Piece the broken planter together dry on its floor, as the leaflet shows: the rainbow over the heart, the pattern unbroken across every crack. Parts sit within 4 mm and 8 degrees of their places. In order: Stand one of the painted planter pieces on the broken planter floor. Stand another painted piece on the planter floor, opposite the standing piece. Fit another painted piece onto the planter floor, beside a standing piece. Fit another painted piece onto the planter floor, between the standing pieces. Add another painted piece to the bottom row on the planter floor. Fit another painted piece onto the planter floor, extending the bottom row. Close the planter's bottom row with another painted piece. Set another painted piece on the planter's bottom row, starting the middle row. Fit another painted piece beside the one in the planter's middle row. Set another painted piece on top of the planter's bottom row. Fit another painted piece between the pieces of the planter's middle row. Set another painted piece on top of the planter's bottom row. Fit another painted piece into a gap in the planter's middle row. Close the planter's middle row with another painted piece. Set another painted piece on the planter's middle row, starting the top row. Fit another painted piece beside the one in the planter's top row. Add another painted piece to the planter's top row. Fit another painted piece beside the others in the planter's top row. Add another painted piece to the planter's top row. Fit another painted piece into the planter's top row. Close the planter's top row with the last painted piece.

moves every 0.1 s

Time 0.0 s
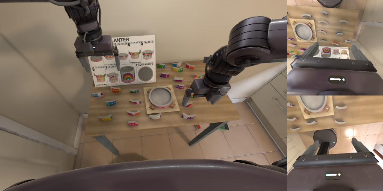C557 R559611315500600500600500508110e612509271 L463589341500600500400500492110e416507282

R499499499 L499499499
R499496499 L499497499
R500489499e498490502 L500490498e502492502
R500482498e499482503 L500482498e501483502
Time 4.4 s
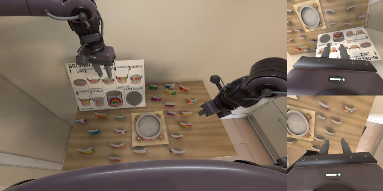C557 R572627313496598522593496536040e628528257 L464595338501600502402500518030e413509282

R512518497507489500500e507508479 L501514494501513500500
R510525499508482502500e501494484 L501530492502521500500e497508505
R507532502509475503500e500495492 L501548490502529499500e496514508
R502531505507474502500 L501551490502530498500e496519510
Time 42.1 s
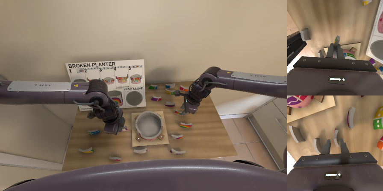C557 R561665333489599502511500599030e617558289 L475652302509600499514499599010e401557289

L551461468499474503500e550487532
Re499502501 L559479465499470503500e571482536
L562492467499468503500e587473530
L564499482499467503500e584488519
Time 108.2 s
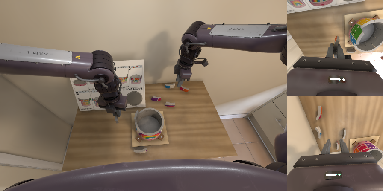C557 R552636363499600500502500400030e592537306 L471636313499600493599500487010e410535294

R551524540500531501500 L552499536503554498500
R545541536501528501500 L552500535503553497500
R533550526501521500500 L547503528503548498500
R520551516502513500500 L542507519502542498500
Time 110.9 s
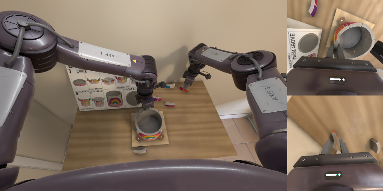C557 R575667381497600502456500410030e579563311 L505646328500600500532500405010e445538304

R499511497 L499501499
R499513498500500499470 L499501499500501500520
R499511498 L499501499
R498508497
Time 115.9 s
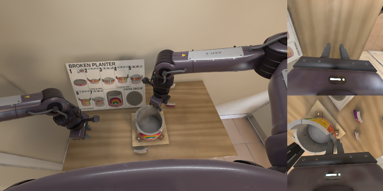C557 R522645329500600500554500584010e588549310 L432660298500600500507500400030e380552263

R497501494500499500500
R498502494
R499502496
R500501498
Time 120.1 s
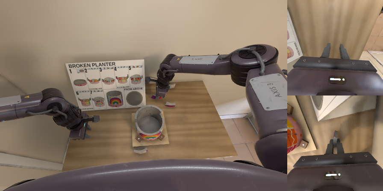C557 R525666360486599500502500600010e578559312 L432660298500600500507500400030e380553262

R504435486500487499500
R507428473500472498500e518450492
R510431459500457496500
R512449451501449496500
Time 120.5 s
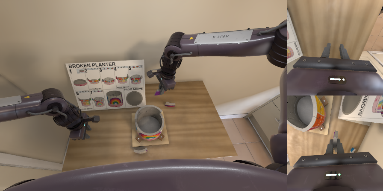C557 R527636347491600497454499589010e587538309 L432660298500600500507500400030e379553262

R511470449501446496500
R510488449502445496500e507476489
R509499451503446497500e505482491
R507514453503450499500e504493495
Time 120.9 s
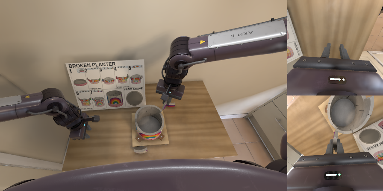C557 R531632328499600497406500535010e592527303 L432660298500600500507500400030e379553262

R505526458503456500500e504508501
R503532471502470500500e502522507
R502530486501485500500e502527508
R501519495501494500500e503522505
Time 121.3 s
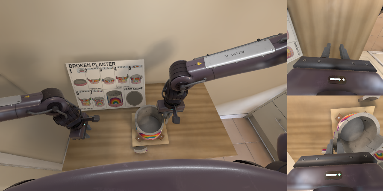C557 R532645315500600499401500488010e593534305 L432660298500600500507500400030e379553263

R501506498e504512501
R501500499500500500500
hold
hold
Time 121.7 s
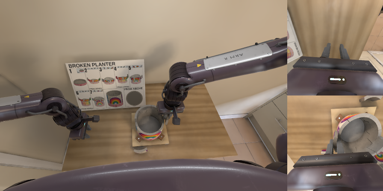C557 R532646315500600500401500487010e594537305 L432660298500600500507500400030e379553262

hold
R499499499
R497499499
R495500499
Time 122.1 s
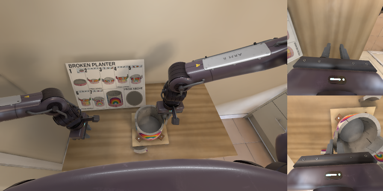C557 R531646315500600500401500487010e594537305 L432660298500600500507500400030e379553262

R494501499
R493501499501500500500
R494501499
R497501499
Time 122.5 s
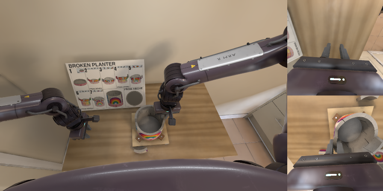C557 R529647315500600500401500487010e591538307 L432660298500600500507500400030e379553262

R499502498
R501502498
R501502499500500501520
hold
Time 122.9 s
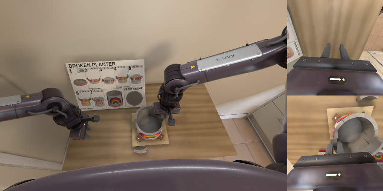C557 R528648315500600500401500487010e591538307 L432660298500600500507500400030e379553262

hold
hold
hold
hold
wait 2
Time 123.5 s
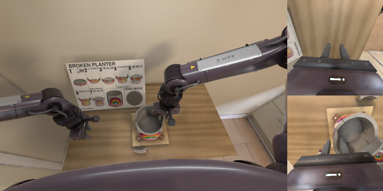C557 R528648315499600500401499487030e591538307 L432660298500600500507500400030e379553262

R501491499
R501481500
R502474502500502500500
R504472509501507500500
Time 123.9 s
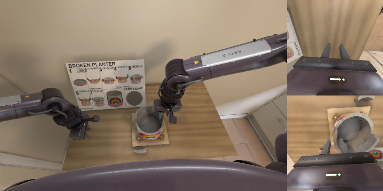C557 R528641315499600500401499489030e593535305 L432660298500600500507500400030e379553262

R509480526501518502500
R514490545501530503500
R518497559502539504500e506505498
R521499567504544504500e501506501
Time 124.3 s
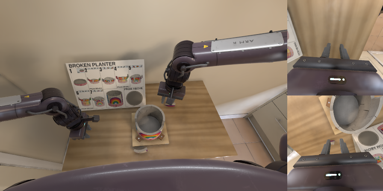C557 R532635330497600503402496522030e597534303 L432660298500600500507500400030e379553263

R522499570505545503500e496509505
R522502569506546502500e488513510
R522515569506546501500e477520516
R522531567506544500500e467529520
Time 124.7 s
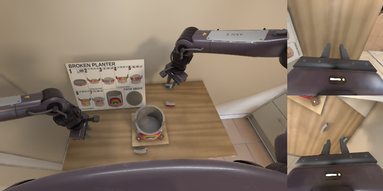C557 R543638365498599513447488584030e592540307 L432660298500600500507500400030e379553262

R519543559505539499500
R516548547505532499500
R510547528504520499500e460538511
R504540512502509499500e468530504
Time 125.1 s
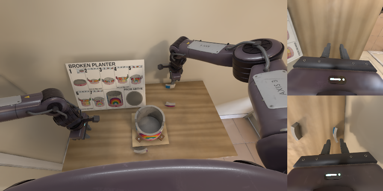C557 R550656385506598517490484598030e575557313 L432660298500600500507500400030e379553262

R500523503502502500500e481519503
R500508499
hold
hold
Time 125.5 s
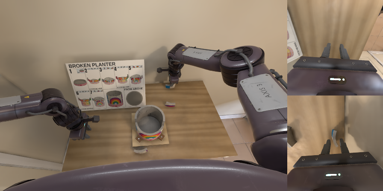C557 R550664388507598518494482598030e572561314 L432660298500600500507500400030e379553262

hold
R500500498
hold
R500499497
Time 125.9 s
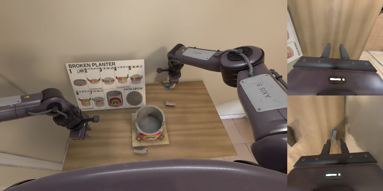C557 R550665387507598518494482598030e572561313 L432660298500600500507500400030e379553262

R500499497
hold
hold
R502504498
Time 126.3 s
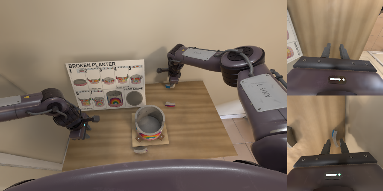C557 R550665387507598518494482598030e572561313 L432660298500600500507500400030e379553262

R503509498
R503514498499500499500
R503517499499500499470
R501515500500500500500
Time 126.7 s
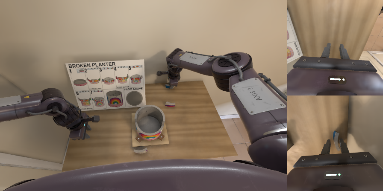C557 R551672387508598517493483598030e568565313 L432660298500600500507500400030e379553262

R501510500
R501505498
hold
hold
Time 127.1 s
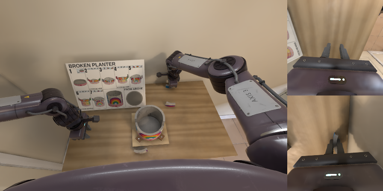C557 R551674388508598517493483598010e566568313 L432660298500600500507500400030e379553262

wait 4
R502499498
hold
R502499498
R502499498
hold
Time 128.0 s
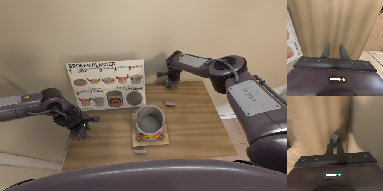C557 R551674388508598517494483598010e567568313 L432660298500600500507500400030e379553262

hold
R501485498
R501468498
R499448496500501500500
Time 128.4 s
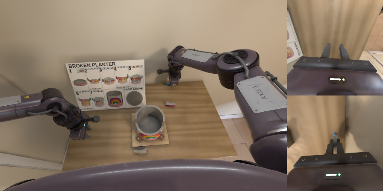C557 R551665387508598518494483598010e571563313 L432660298500600500507500400030e379553262

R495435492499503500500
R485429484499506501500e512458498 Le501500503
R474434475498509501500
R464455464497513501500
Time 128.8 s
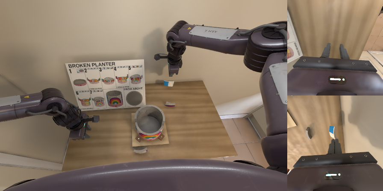C557 R543636380508598516505483598000e579545312 L432660298500600500507500400030e379552262

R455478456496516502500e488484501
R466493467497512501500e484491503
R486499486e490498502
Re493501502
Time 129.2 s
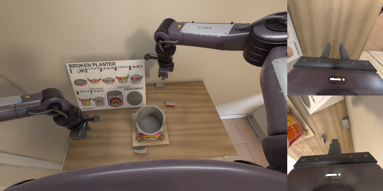C557 R532633369509599512518486597000e577540313 L433660298500600500507500400030e380553262

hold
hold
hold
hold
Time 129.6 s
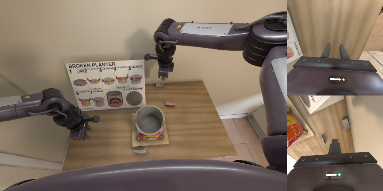C557 R531633369509599512518487597000e576540312 L432660298500600500507500400030e379553262

R500500499500504502540
R500501500501510505540
R500507503502521511540
R500515507504531516540
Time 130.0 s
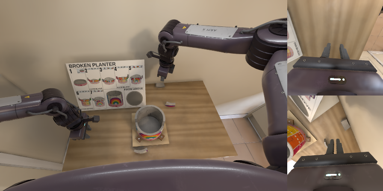C557 R531636370500599513542488590015e580543312 L433660298500600500507500400030e380553262

R501523512507536518540
R501528516511538519540
R502530518514539517540e523529490
R503531518515538515540
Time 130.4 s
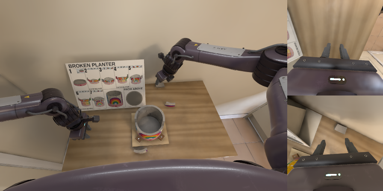C557 R531648378488593533587494549072e591555308 L432660298500600500507500400030e379552262

R503530519516535512527
R504530518516530508500
R504528516511519504500
R503525512505509502500
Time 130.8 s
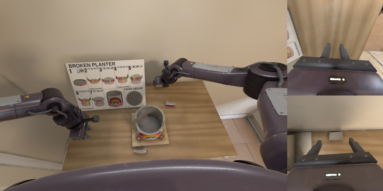C557 R533661386494585553599498513092e591568306 L432660298500600500507500400030e379552262

R502516508503503501500e489508503
R501508503
hold
hold
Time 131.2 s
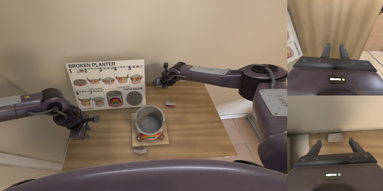C557 R533665387495584555599499512092e589570307 L432660298500600500507500400030e379552262

hold
hold
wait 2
R500499500
hold
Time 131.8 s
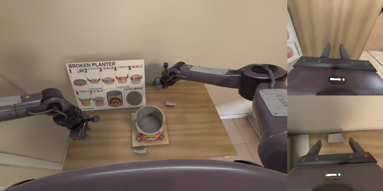C557 R533665388495584555599499512092e589570307 L432660298500600500507500400030e379552262

hold
hold
R501501499499501501497
R501504500499501503500
R501508502500501504500
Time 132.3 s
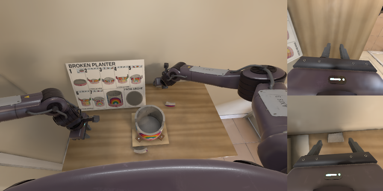C557 R533666388493584554599501511089e589570307 L432660298500600500507500400030e379552262

R501510504500502503497
R500511506
R499512506500500501500
R500511506
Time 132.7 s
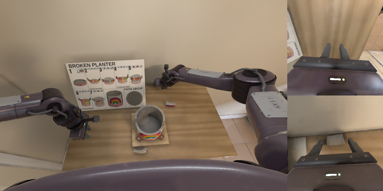C557 R533672391492584554600504509086e586574307 L432660298500600500507500400030e379552262

R499510506
R500507504
R500504502500500500497
R501501500500500500497
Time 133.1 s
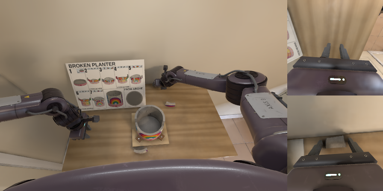C557 R533675393492584553600504509086e582576307 L432660298500600500507500400030e379552262

hold
hold
R501499499500500500497
hold
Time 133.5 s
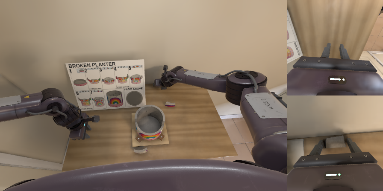C557 R533675393492584553599504509080e582577307 L432660298500600500507500400030e379552262

R501499499500500500497
hold
R501499499500500500497
hold
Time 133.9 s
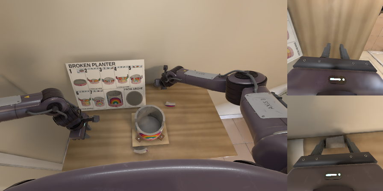C557 R533675393492584553600504509074e582576307 L432660298500600500507500400030e379552262

R500499499500500500497
hold
R500499498500500501497
R501499498
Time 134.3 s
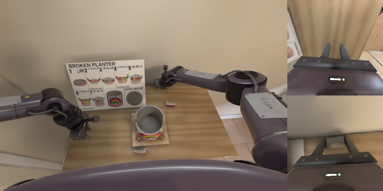C557 R533675393492584553599504509069e582577307 L432660298500600500507500400030e379552262

R501499499501500500497
hold
hold
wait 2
R501495499
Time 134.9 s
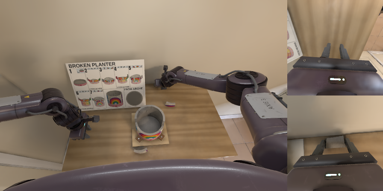C557 R533675393492584554599504509068e582577307 L432660298500600500507500400030e379552262

R501490499
R501483499
R503478498499501500500e505486502
R508475494497502500500
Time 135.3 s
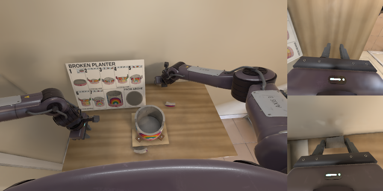C557 R533667393492584553600504509068e585573307 L432660298500600500507500400030e379553262

R515478488494504499500
R526484477488509499500
R537490467481514499500
R543496457474518500500
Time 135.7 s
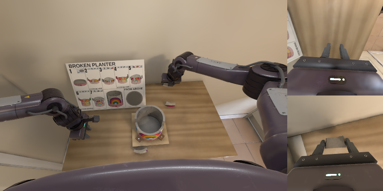C557 R546661382500594534600503492068e591568306 L432660298500600500507500400030e379553262

R544500450469521502500e500495501
R541501445468522505500e500496502
R537499443468522507500e501495501
R531498441468522509500e501493500
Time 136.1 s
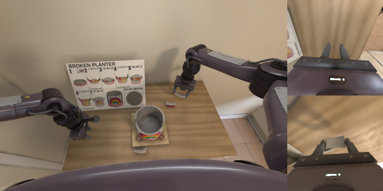C557 R561662361498600493593500463068e595565305 L432660298500600500507500400030e379553262

R525497441470522512500e504492500
R521496440471521515500e507495498
R516495440472521517500e509498495
R511498440475520519500e515502490
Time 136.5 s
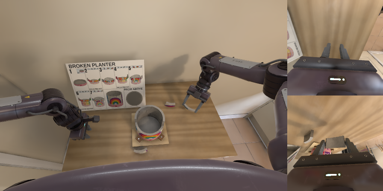C557 R570661336469584456577495437068e600562302 L432660298500600500507500400030e379553262

R507500441478519520500e518508487
R504505446482516519500e516515485
R501510453487512515500
R499514465492507509500
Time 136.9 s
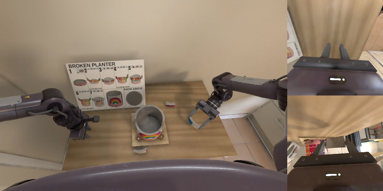C557 R572664312437557448560494421068e608567295 L432660298500600500507500400030e379553263

R499515478496504505500
R499514489
R499512495
R499507498
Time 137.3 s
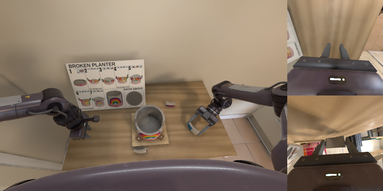C557 R572670308434554448559494419068e609573293 L432660298500600500507500400030e379553263

R500503499
hold
hold
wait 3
R498499499
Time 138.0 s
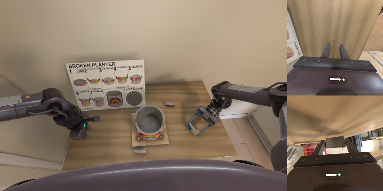C557 R572671308434554448559495419068e608573293 L432660298500600500507500400030e379553263

hold
R499499498
hold
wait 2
R500501498
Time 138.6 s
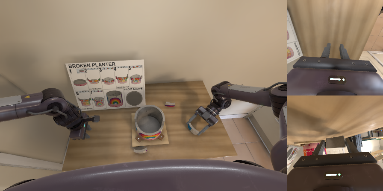C557 R572671308434554448559495419068e608573293 L432660298500600500507500400030e379553263

R500503498
R499504499
R499505499
R500505499
